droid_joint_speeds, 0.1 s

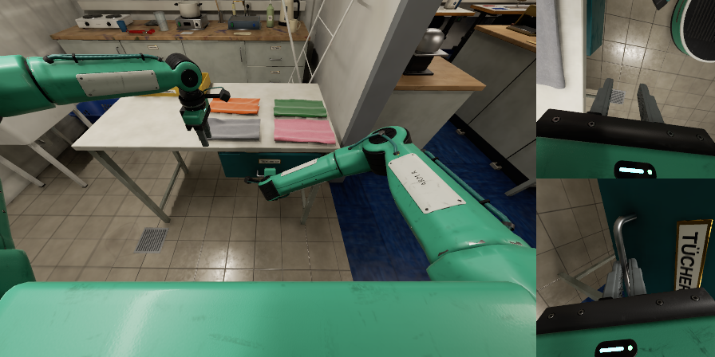R joints 79 10 -125 88 -161 65 28, 669 -8 716, 78 0 -63, 63 0 78, 10. L joints 108 40 -110 96 103 -80 -37, 618 211 987, 0 0 -100, -100 1 0, 36. Torso joints 600. Base. Head 0 52. Camera 134 1 1384, 62 0 -79, 0 -100 0

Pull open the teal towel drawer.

[-0.03, 0.04, 0.00, 0.26, -0.08, 0.23, 0.10, 1.00, 0.00, 0.00, 0.00, -0.01, 0.00, 0.00, 0.00, 0.67, 0.000, 0.000, 0.000, 0.00, 0.00, 0.00]
